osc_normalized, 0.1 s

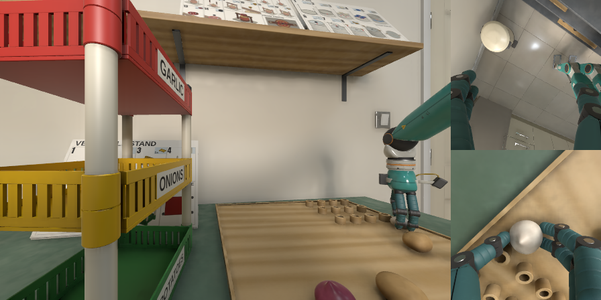R 278 -742 887, -1 -1 -100, -37 93 0, 37, tips 0 -29 145, 12 26 146, -12 24 146. L 234 522 1116, 0 0 -100, 0 -100 0, 126, tips 0 75 145, 12 -74 147, -12 -74 147. Base. Head -36 0. Camera 180 -53 1089, 81 -59 0, -59 -81 0

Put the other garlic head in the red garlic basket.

[-0.001, 0.009, 0.019, 0.000, 0.000, 0.000, 0.70, 0.000, -0.013, 0.005, 0.000, 0.000, 0.000, 0.000, 0.000, 0.000, 0.000, 0.000, 0.000, 0.000, 0.000, 0.000, -1.00, 0.000, 0.000, 0.000, 0.000, 0.000, 0.000, 0.000, 0.000, 0.000, 0.000, 0.000, 0.000, 0.000, 0.000]
